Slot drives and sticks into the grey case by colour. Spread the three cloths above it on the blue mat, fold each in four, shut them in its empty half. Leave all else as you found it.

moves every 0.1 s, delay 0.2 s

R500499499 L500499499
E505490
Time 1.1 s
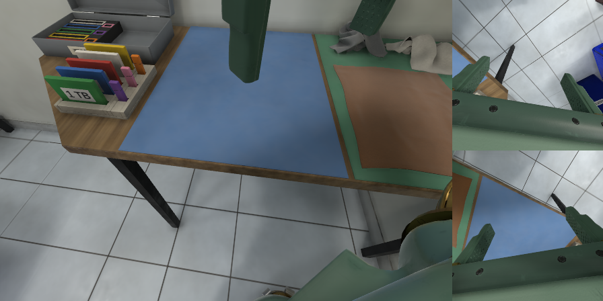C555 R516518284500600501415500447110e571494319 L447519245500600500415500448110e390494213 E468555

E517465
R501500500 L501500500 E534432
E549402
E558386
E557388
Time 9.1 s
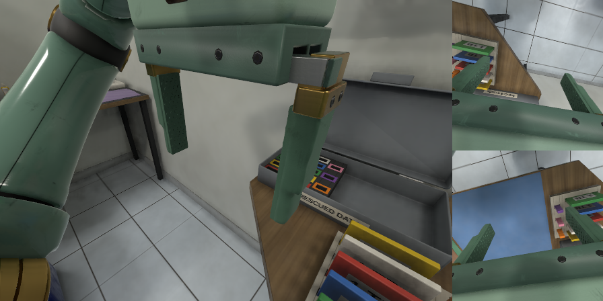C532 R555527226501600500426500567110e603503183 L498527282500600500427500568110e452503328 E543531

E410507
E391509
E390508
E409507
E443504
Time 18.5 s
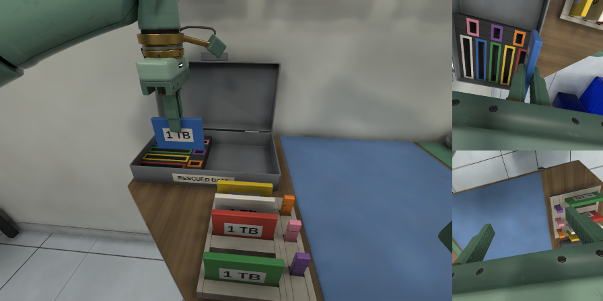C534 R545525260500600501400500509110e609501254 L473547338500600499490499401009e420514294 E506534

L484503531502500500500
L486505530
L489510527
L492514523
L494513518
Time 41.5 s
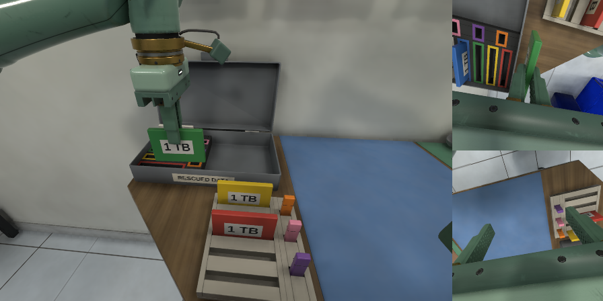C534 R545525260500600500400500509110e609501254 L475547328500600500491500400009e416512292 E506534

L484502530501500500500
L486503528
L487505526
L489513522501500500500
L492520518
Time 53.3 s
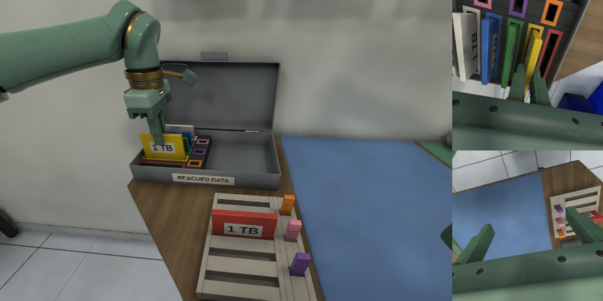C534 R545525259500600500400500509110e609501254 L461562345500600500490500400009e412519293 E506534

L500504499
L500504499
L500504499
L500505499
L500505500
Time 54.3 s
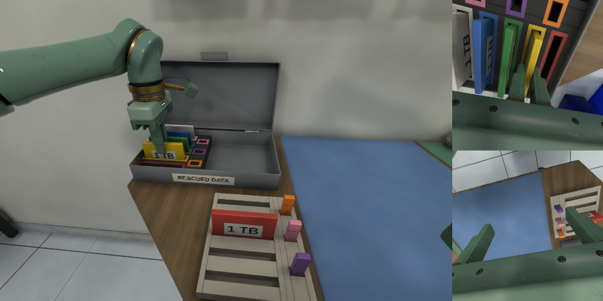C534 R545525259500600500400500509110e609501254 L461568345500600500490500400009e411522294 E506534

L500499499
hold
hold
hold
hold
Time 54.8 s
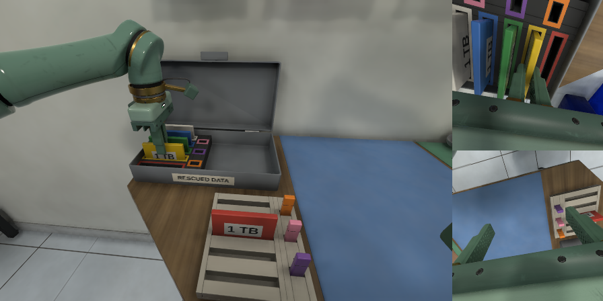C534 R545525259500600500400500509110e609501254 L461568345500600500490500401009e410522294 E506534

hold
L500499500500499500515
hold
L500499499
hold
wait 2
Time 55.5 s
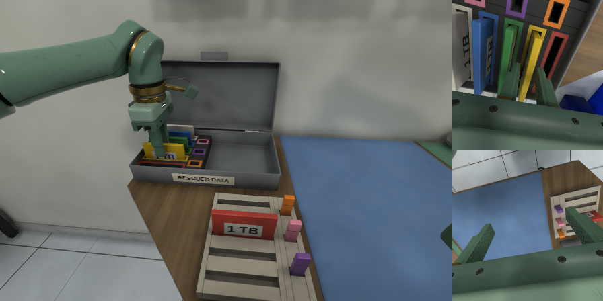C534 R545525259500600500400500509110e609501254 L461568345500600500491500400024e411522294 E506534

L500488499500501500500
L500477498
L504473494
L509477488
L518485479500500501500
L526492471
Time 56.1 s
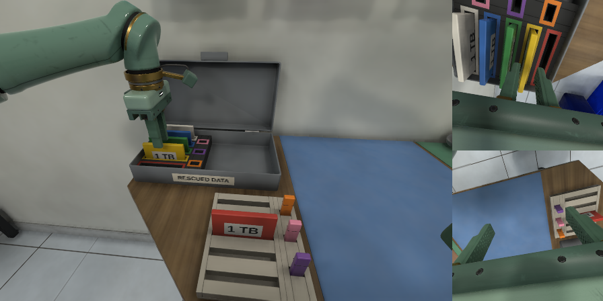C534 R545525259500600500400500509110e609501254 L462559344500600500490500400024e412516293 E506534

L529496468
L528498470499500500500
L529500470
L530501471
L530500471
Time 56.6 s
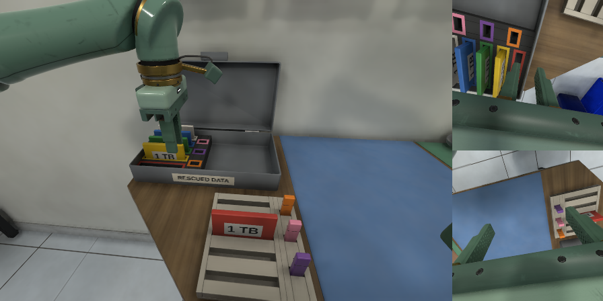C534 R545525259500600500400500509110e609501254 L476556328499600500490500400024e416515293 E506534

L529500471
L528500470
L528500470
L527500470e521503505
L525501470e521505505
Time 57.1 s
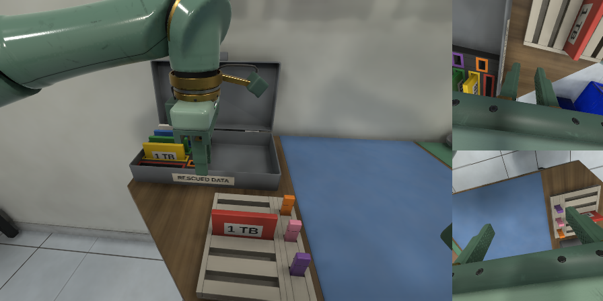C534 R545525259500600500400500509110e609501254 L493556312500600500490500400024e425515296 E506534

L520504473500500500500e518505504
L516506476e514505503
L513508480e513506503
L509507485e510507503
L504504492
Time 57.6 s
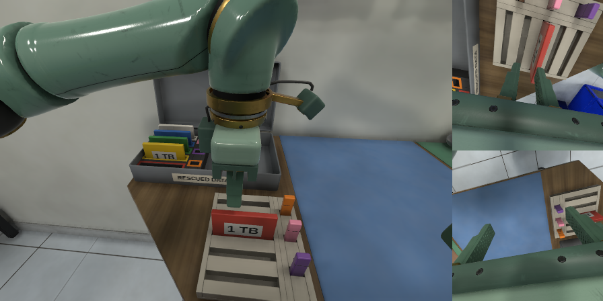C534 R545525260500600500400500509110e609501254 L504559298500600500490500400024e434518298 E506534

hold
hold
L500502499
L500505500
L500508500
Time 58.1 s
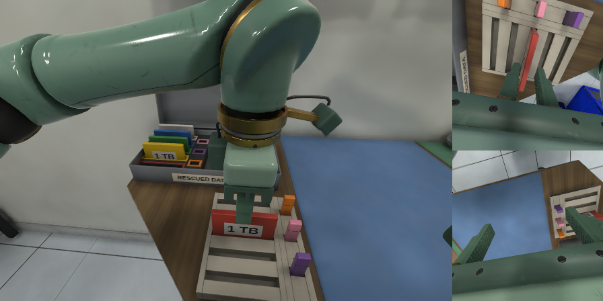C534 R545525259500600500400500509110e609501254 L506560295500600500490500400024e435519298 E506534

L500510500
L500510499
L500510499
L500507500
L499504500
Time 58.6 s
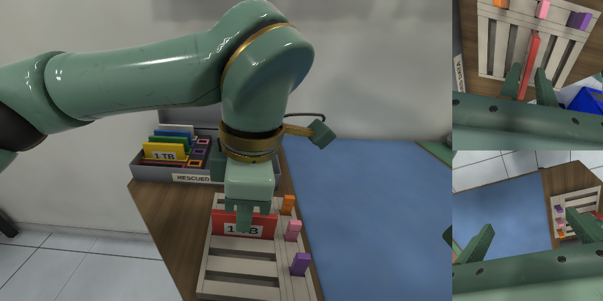C534 R545525259500600500400500509110e609501254 L506566295500600500490500400024e435522299 E506534

L499502500
hold
hold
hold
L500499499500499500476
hold
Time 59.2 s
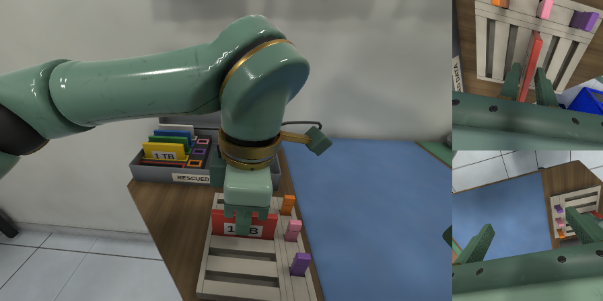C534 R545525259500600500400500509110e609501254 L506567295500600500490500400024e435523299 E506534

hold
hold
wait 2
L500490499
L501479499500501500500
L500467499
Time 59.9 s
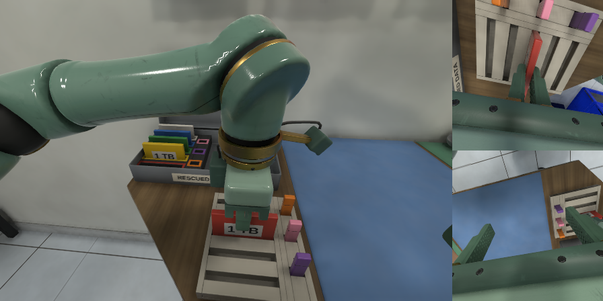C534 R545525259500600500400500509110e609501254 L506566295500600500491500400009e435522299 E506534

L499461500
L496464502
L491473506
L480483516
L469490524
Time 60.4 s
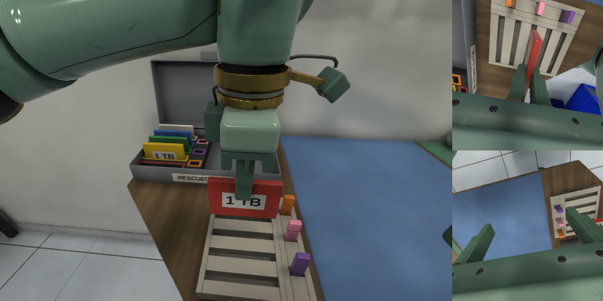C534 R545525259500600500400500509110e609501254 L504548297500600500490500400009e434510295 E506534

L465495526
L466498525
L466500524
L465500525
L466501525
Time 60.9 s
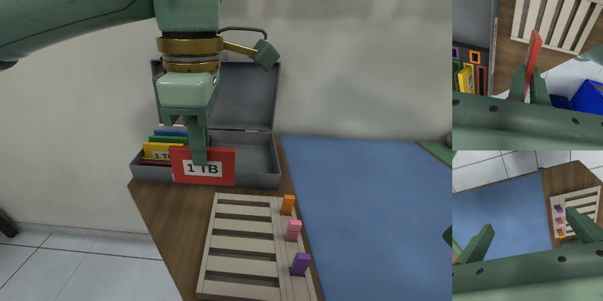C534 R545525259500600500400500509110e609501254 L486546311500600500490500400009e419509292 E506534

L467502525
L468502525501500500500
L471502525
L477504524
L481507523500500500500
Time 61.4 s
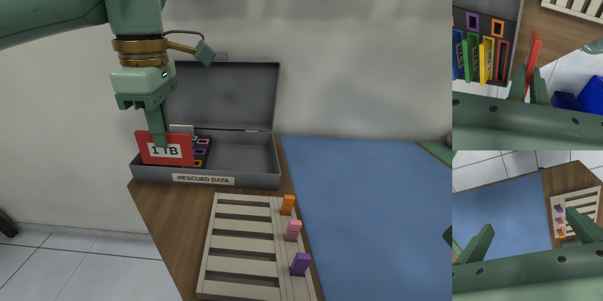C534 R545525259500600500400500509110e609501254 L468548325500600500490500400009e409510288 E506534

L485514520
L489520517
L493519513
L496515509e498513504
L499507504
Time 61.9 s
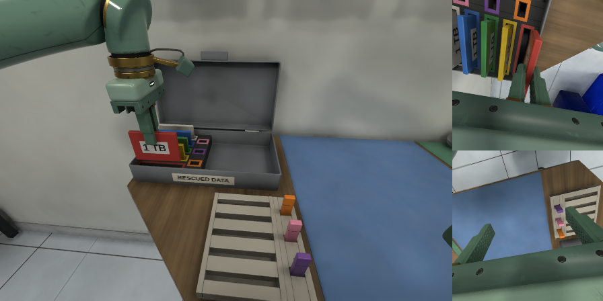C534 R545525259500600500400500509110e609501254 L461556335500600499490499400009e407514290 E506534

L500502501
hold
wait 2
L500501499
L500503499
L500505499
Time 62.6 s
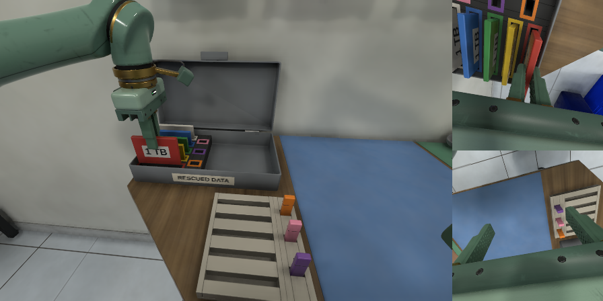C534 R545525259500600500400500509110e609501254 L461559337500600500490500400009e407517291 E506534

L500504499501499499500
L500504500
L500504500500500500500
L500499499500500500500
L500499499500500501500
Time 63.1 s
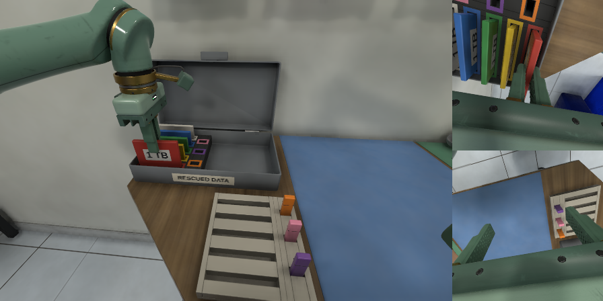C534 R545525259500600501400500509110e609501254 L461561337501600500491500400009e406519291 E506534

hold
hold
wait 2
L499499500
hold
L498498500500500501500
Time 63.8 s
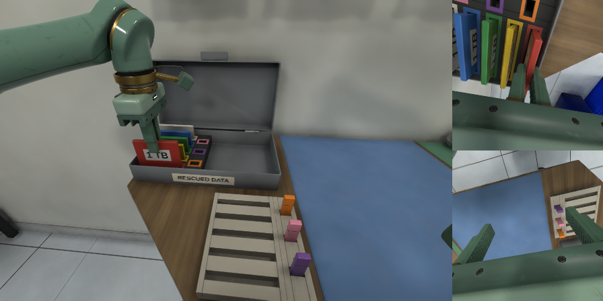C534 R545525259500600500400500509110e609501254 L461561337501600500491500400009e406519291 E506534

L499499500
L500502499
L500503499
L500503500
L500503499
